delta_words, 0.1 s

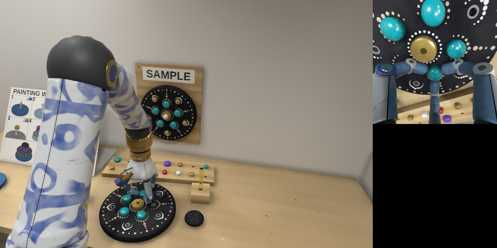R -129 555 604, 0 100 -1, -47 0 88, 27, tips 0 -22 131, 19 10 131, -18 10 131. Base. Camera 1377, 1 44 90, 100 -1 0

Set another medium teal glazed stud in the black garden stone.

R up 8 open 2t500499500i501500500m500501500
